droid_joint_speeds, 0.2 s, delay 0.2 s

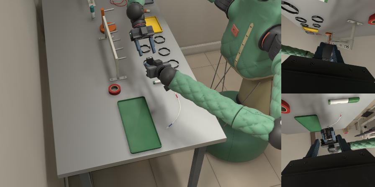R joints 118 49 -113 119 139 -33 -47, 674 -31 983, 5 81 -59, -100 1 -7, 58. L joints 96 52 -95 119 136 -30 127, 678 14 940, 2 -92 -40, 100 -1 7, 29. Torso joints 462. Camera 1184 1105 2021, -26 -63 -73, -92 39 -1

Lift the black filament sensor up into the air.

[-0.01, 0.01, 0.00, 0.00, 0.00, -0.01, 0.00, 0.47, 0.00, -0.01, 0.00, 0.00, -0.01, 0.01, 0.01, 0.99, 0.000]
